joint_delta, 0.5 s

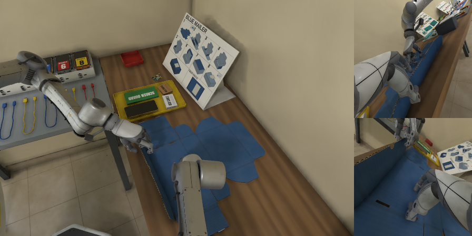R joints 53 41 -66 97 77 -49 -22, 618 -56 3, 1 1 -100, 18 98 1, 22, tips 15 23 119, 18 76 121, 7 47 78, -10 44 70. L joints 34 59 -72 126 2 -32 57, 514 97 53, 23 -25 -94, -63 70 -34, 27, tips 15 -21 122, 17 -81 124, 6 -47 80, -11 -44 71. Torso joints 712. Base. Camera 371 -407 795, 34 59 -74, 86 -50 -1

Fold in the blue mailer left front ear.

R488493494488499510488503t500499503i500503503m500500500r500500499 L534587475460569656450501t500500500i500500499m500500499r500500500 T499 B500500500
